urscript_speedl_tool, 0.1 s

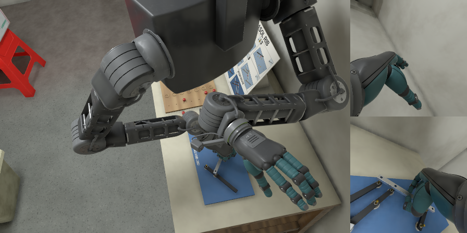R 80 1013 501, 4 100 -3, 89 -5 -45, 2, tips 18 34 106, 19 57 108, 6 44 65, -10 42 57. L 148 543 177, 47 55 -69, -31 84 45, 96, tips 15 12 123, 21 -106 124, 4 -106 125, -13 -107 122. Base. Camera 1048, -9 82 57, 99 11 0

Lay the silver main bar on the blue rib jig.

speedl(in_tool([-0.001, -0.003, 0.009, 0.00, 0.00, -0.03]), a=5) # right
rq_move(255) # right
set_thumb([0.000, 0.000, 0.000]) # right
set_index([0.000, 0.000, 0.000]) # right
set_middle([0.000, 0.000, 0.000]) # right
set_ring([0.000, 0.000, 0.000]) # right
speedl(in_tool([0.000, 0.000, 0.000, 0.00, 0.00, 0.00]), a=5) # left
rq_move(0) # left
set_thumb([0.000, 0.000, 0.000]) # left
set_index([0.000, 0.000, 0.000]) # left
set_middle([0.000, 0.000, 0.000]) # left
set_ring([0.000, 0.000, 0.000]) # left
set_base([0.000, 0.000, 0.00])
